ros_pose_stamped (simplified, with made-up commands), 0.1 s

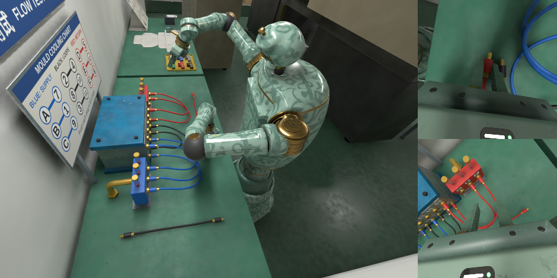R 527 -310 298, 44 -14 -88, -29 -96 1, 33. L 318 66 28, -9 45 -89, 98 19 0, 17. Base. Camera 394 666 790, -8 -67 -74, -100 2 9
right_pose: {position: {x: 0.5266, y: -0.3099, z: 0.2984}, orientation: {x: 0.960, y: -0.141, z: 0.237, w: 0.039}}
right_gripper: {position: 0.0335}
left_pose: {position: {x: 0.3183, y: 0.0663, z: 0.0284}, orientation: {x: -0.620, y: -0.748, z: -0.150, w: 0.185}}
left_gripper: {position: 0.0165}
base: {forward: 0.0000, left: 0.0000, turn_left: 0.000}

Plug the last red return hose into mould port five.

right_pose: {position: {x: 0.5263, y: -0.3098, z: 0.2986}, orientation: {x: 0.960, y: -0.141, z: 0.237, w: 0.039}}
left_pose: {position: {x: 0.3182, y: 0.0659, z: 0.0660}, orientation: {x: -0.670, y: -0.703, z: -0.162, w: 0.174}}
left_gripper: {position: 0.0000}
base: {forward: 0.0001, left: 0.0000, turn_left: 0.000}
